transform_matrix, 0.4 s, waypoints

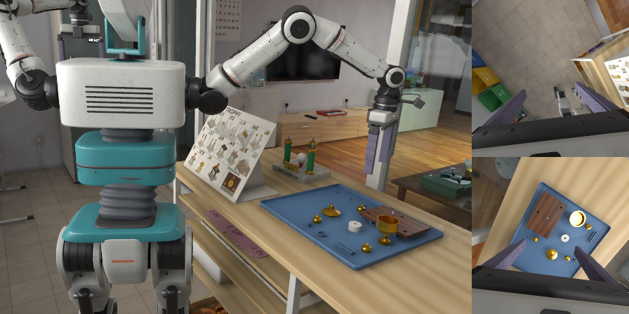R -44 -732 199, 0 0 -100, -74 68 0, 128. L 476 224 382, 0 0 -100, 0 -100 0, 128. Base. Camera -1092 -178 567, 94 -12 -32, -11 -99 5
right matrix: -0.677 -0.736 0.000 -0.044 -0.736 0.677 -0.001 -0.732 0.001 -0.001 -1.000 0.199; gripper: 0.128
left matrix: 1.000 0.001 0.000 0.476 0.001 -1.000 -0.001 0.224 0.000 0.001 -1.000 0.382; gripper: 0.128
base: 0.000 0.000 0.000

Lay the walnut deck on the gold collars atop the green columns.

right matrix: -0.906 -0.424 0.000 -0.071 -0.424 0.906 -0.004 -0.809 0.001 -0.004 -1.000 0.060
left matrix: 1.000 0.001 0.000 0.476 0.001 -1.000 -0.001 0.223 0.000 0.001 -1.000 0.382
